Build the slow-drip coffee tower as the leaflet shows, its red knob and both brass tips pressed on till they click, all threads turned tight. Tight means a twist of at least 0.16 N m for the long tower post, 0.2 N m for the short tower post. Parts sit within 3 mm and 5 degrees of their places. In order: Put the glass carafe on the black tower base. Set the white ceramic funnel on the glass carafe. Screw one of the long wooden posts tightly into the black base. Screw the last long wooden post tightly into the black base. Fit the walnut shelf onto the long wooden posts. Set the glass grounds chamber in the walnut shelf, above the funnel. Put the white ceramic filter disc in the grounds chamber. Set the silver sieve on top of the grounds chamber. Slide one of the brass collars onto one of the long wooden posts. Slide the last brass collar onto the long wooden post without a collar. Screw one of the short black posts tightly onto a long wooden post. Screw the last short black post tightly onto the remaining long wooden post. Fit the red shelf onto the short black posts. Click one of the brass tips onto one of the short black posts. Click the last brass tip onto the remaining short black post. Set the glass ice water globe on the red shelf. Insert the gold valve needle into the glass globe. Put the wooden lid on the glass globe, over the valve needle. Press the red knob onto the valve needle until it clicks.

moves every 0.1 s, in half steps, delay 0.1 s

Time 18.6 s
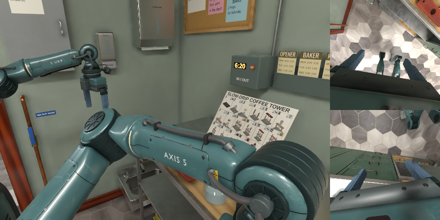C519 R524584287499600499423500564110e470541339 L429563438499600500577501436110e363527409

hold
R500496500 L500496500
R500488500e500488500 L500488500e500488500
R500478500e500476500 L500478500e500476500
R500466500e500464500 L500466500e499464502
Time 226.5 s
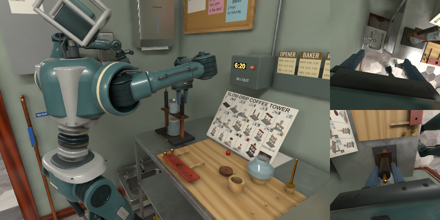C519 R521581509499600498426498433035e536522437 L440556572529596508550492414110e354497544

R500500500502378501500
R500500500502378501500
R500500500500378500500
R500500500500378500500e500500500
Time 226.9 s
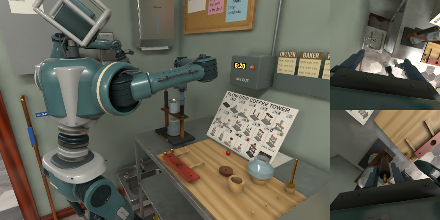C519 R521582509500600498505498400035e536524437 L440556572529596508550492414110e354497544

R500500500500376500500
R500500500500376500500
R500500500499378502500
R500500500499378502500
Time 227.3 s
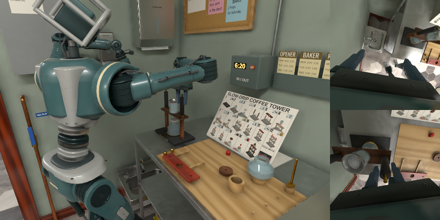C519 R521582509501600499574499433035e536525437 L440556572529596508550492414110e354497544

R501500498500378500500
R500500500502378501500e501500496
R502500501501378502500
R502500501500376500500
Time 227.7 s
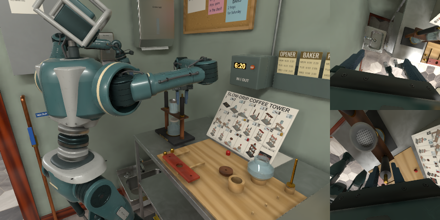C519 R521582509500600500596500527035e537526436 L440556572529596508550492414110e354497544

R500500500500376500500
R500500500500378500500
R502500501500378500500
R500500500499378502500e500500500
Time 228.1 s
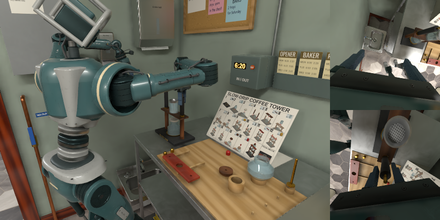C519 R521581509500600500539500592035e537528436 L440556572529596508550492414110e354497544

R499500502499378502500
R499500502500376500500
R498502499500380500478
R498500499500418500500
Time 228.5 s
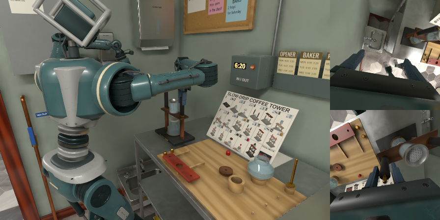C519 R521582510499600499453500588035e537529437 L440556572529596508550492414110e354497544

R500500500500464500500
hold
R499500502500504500500
R500500500500542500500
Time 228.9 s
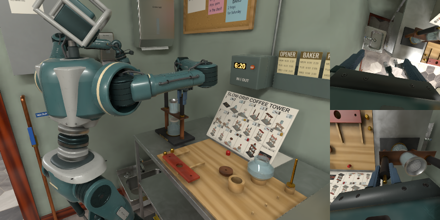C519 R521582509499600499431500573024e537529437 L440556572529596508550492414110e354497544

R500500500500588500500
R500500500500616500500e501492498
R500500500500622500500
R500500500500622500500
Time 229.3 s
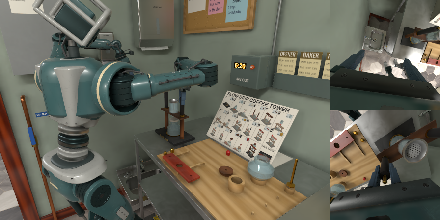C519 R521582510499600500489500599024e537529437 L441556572529596508550492414110e354497544

R501500498500622500500
R501500498500624500500e498488499
R501500498498624499500
R501500498498624499500
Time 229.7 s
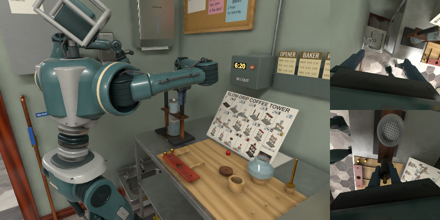C519 R521582510499600501571500571024e537527436 L440557572529596508550492414110e354497544

R499500498498624499500
R499500498498622499500
R499500498498622499500
R499500498498624499500
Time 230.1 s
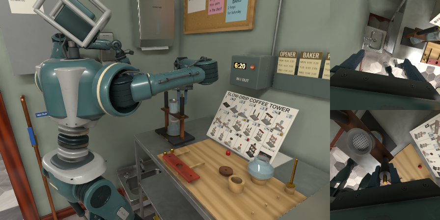C519 R521582510500600501599500489024e537526436 L441556572529596508550492414110e354497544

R499500498498624499500
R497500497498622501500e497486503
R496500499498622501500
R496500499498624501500
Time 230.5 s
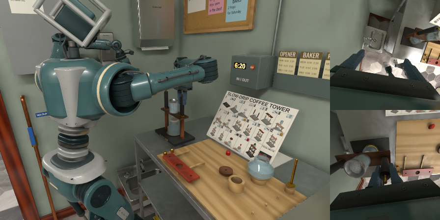C519 R521582510501600500563499422024e536525436 L441556572529596508550492414110e354497544

R496500499498624501500
R496500499498622501500
R496500499498622501500
R496500501498622501500
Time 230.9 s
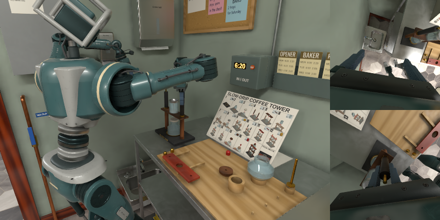C519 R521582509501600499478499403024e536523437 L441556572529596508550492414110e354497544

R496500501499620502500
R498500501499584502500
R498500501499536502500e498490501
hold
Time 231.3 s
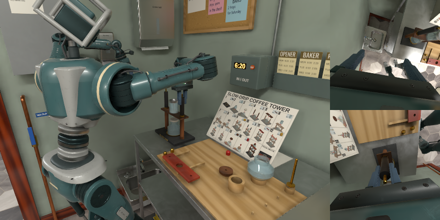C519 R521582509500600498415499447024e536523437 L441556572529596508550492414110e354497544

hold
R498500501499498502511
hold
hold
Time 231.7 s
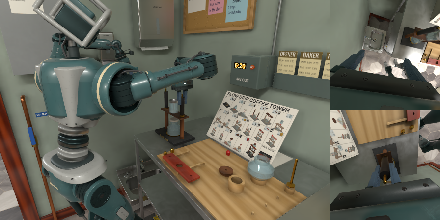C519 R521582510500600498414499450029e535521437 L441556572529596508550492414110e354497544

hold
R500500500500498500500
R500500500500460500500
R501500498500412500500
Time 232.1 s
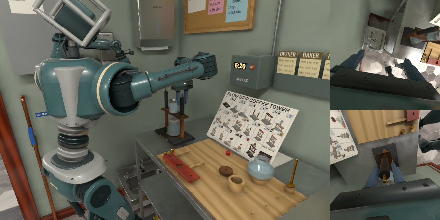C519 R521582510499600498414498449035e535521437 L440556572529596508550492414110e354497544

R501500498499384502500
R500500500499378502500
R500500500500378500500
R500500500502378501500
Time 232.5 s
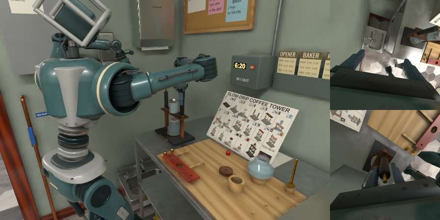C519 R521582509500600498482498402035e536524437 L441556572529596508550492414110e354497544

R501500498500376500500
R501500498500376500500e501498498
R500500500500376500500
R500500500499378502500
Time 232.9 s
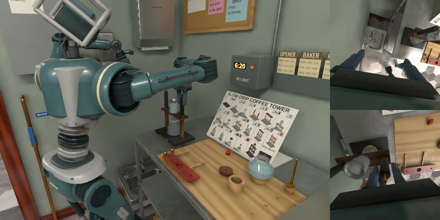C519 R521582509501600498557498418035e536525437 L441556572529596508550492414110e354497544

R500500500499378502500
R502500501502378501500
R502500501502376501500
R500500500500376500500
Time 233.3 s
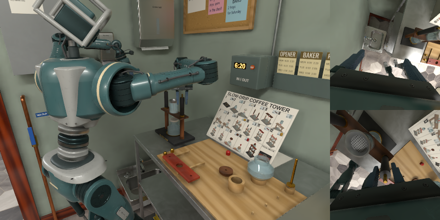C519 R521582509500600500600500504035e537526436 L441556572529596508550492414110e354497544

R500500500500378500500e500498500
R500500500499378502500
R502500501499376502500
R502500501500376500500
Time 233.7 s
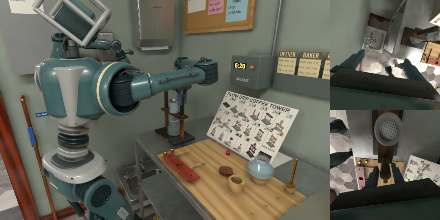C519 R521582509499600500559501581035e537527436 L440556572529596508550492414110e354497544

R499500502502378501500
R499500502500378500500
R500500500500378500500
R500500500499380502478e499500502
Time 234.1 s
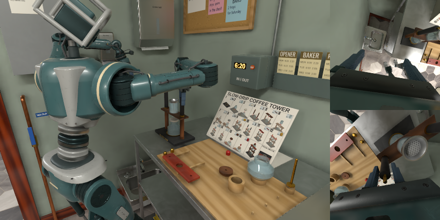C519 R521582510499600500474500596035e537529436 L440556572529596508550492414110e354497544

R498500499499416502500
R498500499500464500500
hold
R500500500500504500500
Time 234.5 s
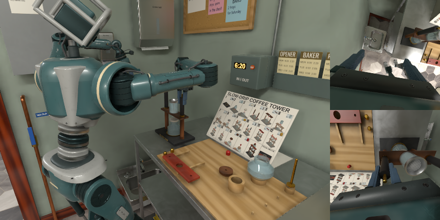C519 R521582510498600499432500573024e537529437 L441556572529596508550492414110e354497544

R500500500500540500500
R500500500501588498500
R500500500501616498500
R500500500501622498500
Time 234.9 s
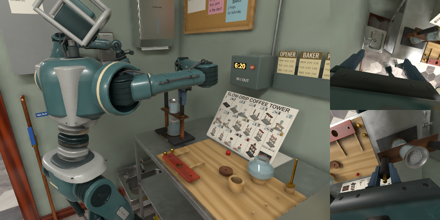C519 R521582510498600500467500594024e537529437 L441556572529596508550492414110e354497544

R501500498499622498500e499488496
R501500498499624498500
R501500498499624498500
R501500498498622499500
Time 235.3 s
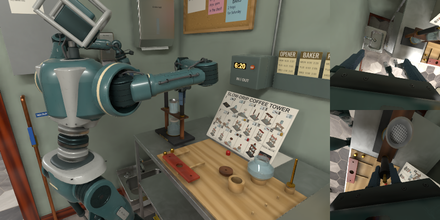C519 R521582510499600501553500585024e537528436 L440556572529596508550492414110e354497544

R499500498498622499500
R499500498498624499500
R498500499496624499500
R498500499496624499500e496486507
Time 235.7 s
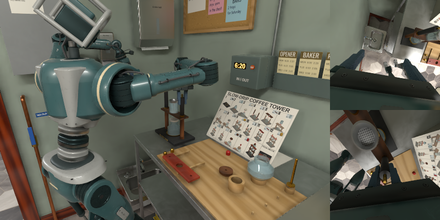C519 R521582509500600501599500511024e537527436 L441556572529596508550492414110e354497544

R499500498498624499500
R499500498498622499500
R498500499498622501500
R498500499498624501500
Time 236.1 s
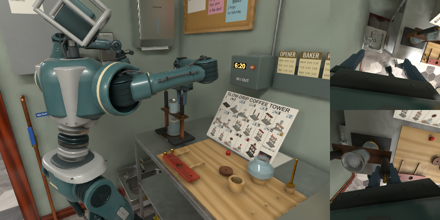C519 R521582509501600500578499438024e536525436 L440556572529596508550492414110e354497544

R498500499498624501500
R498500499498624501500e497490505
R498500499498622501500
R498500499498622501500
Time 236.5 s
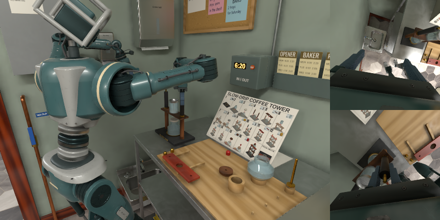C519 R521582510501600499500499400024e536524437 L441556572529596508550492414110e354497544

R498500499499624502500
R500500500499620502500
R500500500499582502500
R498500499499536502500
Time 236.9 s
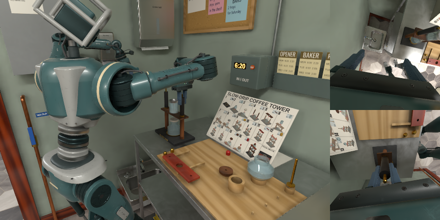C519 R521582510500600498418499443024e536523437 L441556572529596508550492414110e354497544

hold
hold
R498500499499500502511
hold
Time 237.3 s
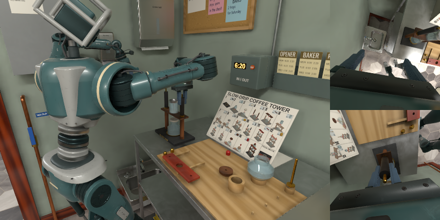C519 R521582510500600498413499450025e536523437 L441556572529596508550492414110e354497544

hold
hold
R502500501500496500500
R502500501500462500500e500498500
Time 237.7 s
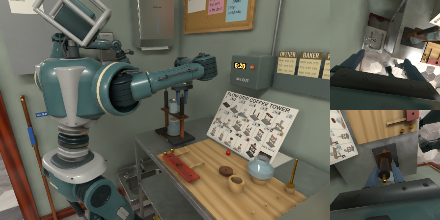C519 R521582510499600498414498450035e536523437 L440556572529596508550492414110e354497544

R500500500500418500500
R500500500499392502500
R501500498499384502500
R501500498502384501500
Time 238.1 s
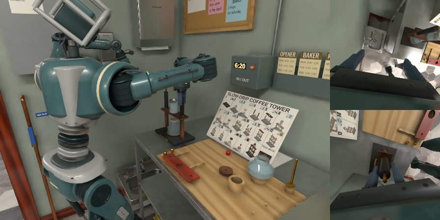C519 R521582510499600498457498410035e536523437 L440556572529596508550492414110e354497544

R500500500502384501500e501500498
R500500500500384500500
R500500500500384500500
R500502500500384500500
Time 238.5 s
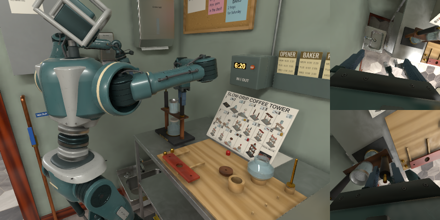C519 R521582509500600498539498408035e536524437 L440556572529596508550492414110e354497544

R500500500500384500500
R500498500500384500500
R500500500499384502500
R502500501499384502500e501500496
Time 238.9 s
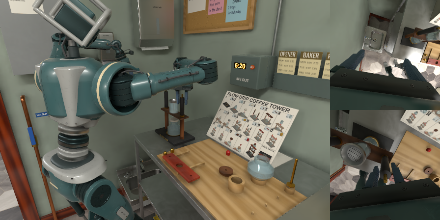C519 R521582509501600499595499469035e536526437 L440556572529596508550492414110e354497544

R502500501500384500500
R500500500502384501500
R500502500499384502500
R502500501500384500500
